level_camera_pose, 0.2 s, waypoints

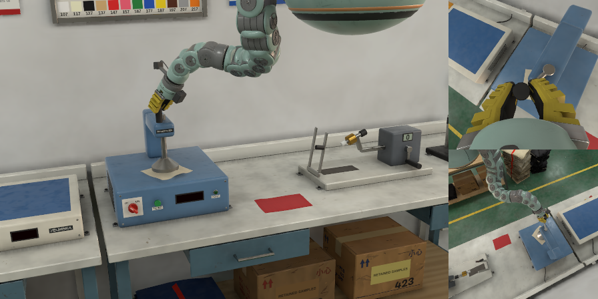R -224 343 1614, -51 77 37, 57 -2 82, 18. Camera 1520, -1 29 96, 100 3 0
R444586653449577537557498582018

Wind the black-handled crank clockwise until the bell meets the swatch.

R436586655449577537556497583003
